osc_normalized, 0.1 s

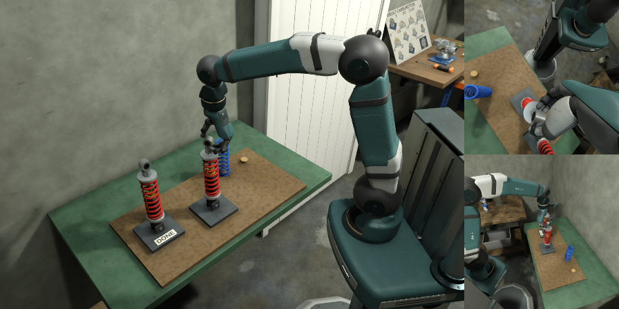R 449 -272 303, 45 -40 -80, -59 53 -61, 31, tips 15 23 124, 21 69 125, 4 69 126. Base. Camera 477 624 928, -8 -79 -60, -99 12 -2

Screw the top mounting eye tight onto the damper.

[0.000, 0.000, 0.000, 0.000, 0.000, -0.008, 0.49, 0.000, -0.006, 0.000, 0.000, -0.015, 0.000, 0.000, -0.007, 0.000, 0.000, 0.000, 0.000]
